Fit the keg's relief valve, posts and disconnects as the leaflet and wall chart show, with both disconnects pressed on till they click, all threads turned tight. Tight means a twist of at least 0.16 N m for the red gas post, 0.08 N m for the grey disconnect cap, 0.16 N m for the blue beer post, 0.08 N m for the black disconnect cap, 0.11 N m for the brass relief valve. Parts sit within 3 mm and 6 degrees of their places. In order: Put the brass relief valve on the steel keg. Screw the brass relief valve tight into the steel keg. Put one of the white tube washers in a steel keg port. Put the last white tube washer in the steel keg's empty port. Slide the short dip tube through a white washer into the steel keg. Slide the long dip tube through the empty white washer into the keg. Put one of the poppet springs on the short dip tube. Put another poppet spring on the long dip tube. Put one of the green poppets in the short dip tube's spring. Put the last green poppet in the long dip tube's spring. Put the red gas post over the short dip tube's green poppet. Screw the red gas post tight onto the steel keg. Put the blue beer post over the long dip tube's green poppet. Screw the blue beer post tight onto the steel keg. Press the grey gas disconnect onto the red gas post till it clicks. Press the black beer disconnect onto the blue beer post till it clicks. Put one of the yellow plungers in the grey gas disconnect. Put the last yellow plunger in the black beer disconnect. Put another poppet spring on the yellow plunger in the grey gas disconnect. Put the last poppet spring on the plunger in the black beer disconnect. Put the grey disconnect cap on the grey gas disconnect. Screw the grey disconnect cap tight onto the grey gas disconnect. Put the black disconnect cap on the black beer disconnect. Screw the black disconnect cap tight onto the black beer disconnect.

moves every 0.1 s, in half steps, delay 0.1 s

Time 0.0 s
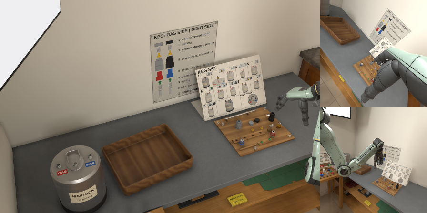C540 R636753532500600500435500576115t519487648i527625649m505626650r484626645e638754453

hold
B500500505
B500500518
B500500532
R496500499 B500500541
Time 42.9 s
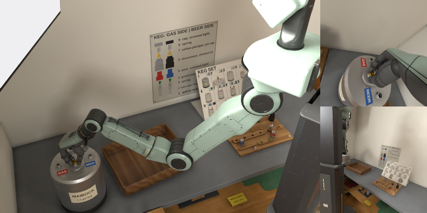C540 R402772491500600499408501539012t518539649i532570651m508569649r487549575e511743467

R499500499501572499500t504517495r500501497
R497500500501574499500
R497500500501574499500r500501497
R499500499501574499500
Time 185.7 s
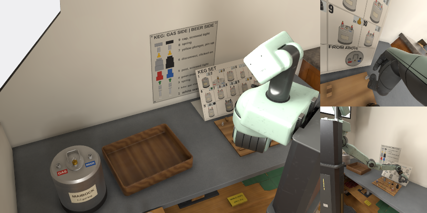C540 R647826641500600500542500591005t522539628i524573631m508553590r487549580e604761533

R503542500
R501532499
R500520500
R500510500
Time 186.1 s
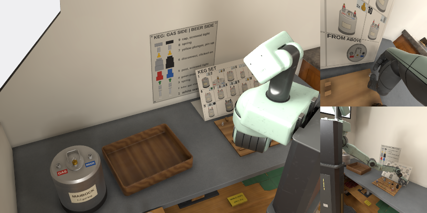C540 R648834641500600500542500591005t522539628i524573631m508553590r487549580e605758535

hold
hold
Rt500503500i500497500
Rt500505500i500495500
Ri500495500
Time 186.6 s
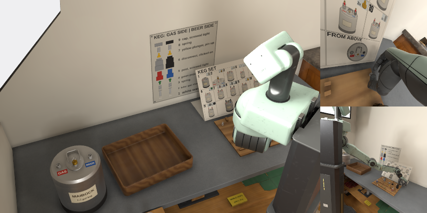C540 R648835641500600500542500591004t522540628i524573631m508553590r487549580e605757535

Rt500503500i501495500
Rt500503500i501495500
Rt500499500i500499499
Rt500501499i500498498m500500498r500500498
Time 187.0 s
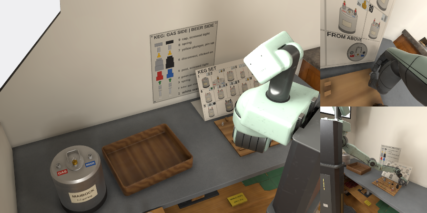C540 R648835641500600500542500591000t522544629i525568631m508553590r487549580e605757535

Rt500502498i500498498m500499496r500500496
Rt501504498i501497499
Rm500500496r500500496
Rm500500496r500500497
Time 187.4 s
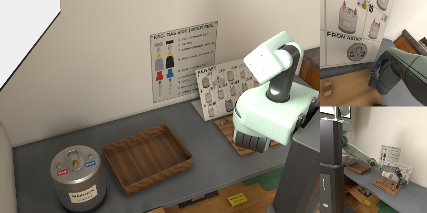C540 R648835641500600500542500591000t522543628i525567630m508552586r487549577e605757535

Ri500497499m500500496r500500497
Rm500500496r500500497
R500498500
R500496500m500501497r500501497
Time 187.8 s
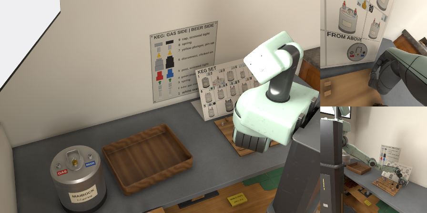C540 R648835641500600500542500591000t522543628i525567631m508552581r487549572e605757535

R499484499
R494464497
R480458493r500501499
R461468484500498500500
